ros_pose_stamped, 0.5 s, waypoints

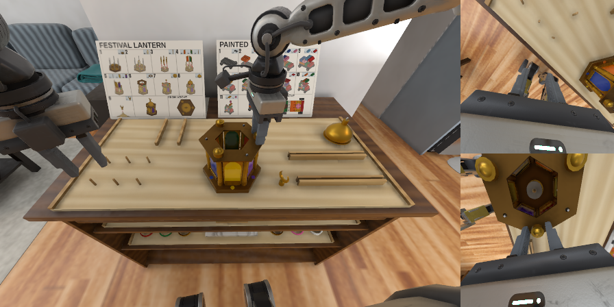R 430 -132 162, 0 0 -100, 100 -1 0, 33. L 358 216 194, 0 0 -100, 37 -93 0, 36. Base. Head -9 46. Camera 119 -12 428, 69 -11 -72, -16 -99 0
right_pose: {position: {x: 0.4299, y: -0.1320, z: 0.1618}, orientation: {x: 0.712, y: 0.702, z: 0.002, w: 0.002}}
right_gripper: {position: 0.0326}
left_pose: {position: {x: 0.3580, y: 0.2163, z: 0.1940}, orientation: {x: 0.982, y: 0.187, z: -0.001, w: 0.000}}
left_gripper: {position: 0.0356}
base: {forward: 0.0000, left: 0.0000, turn_left: 0.000}
head: {pan: -0.158, tilt: 0.800}

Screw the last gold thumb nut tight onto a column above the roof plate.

right_pose: {position: {x: 0.4305, y: -0.1333, z: 0.1618}, orientation: {x: 0.221, y: 0.975, z: 0.001, w: 0.000}}
left_pose: {position: {x: 0.3582, y: 0.2161, z: 0.1941}, orientation: {x: 0.982, y: 0.187, z: -0.001, w: 0.000}}
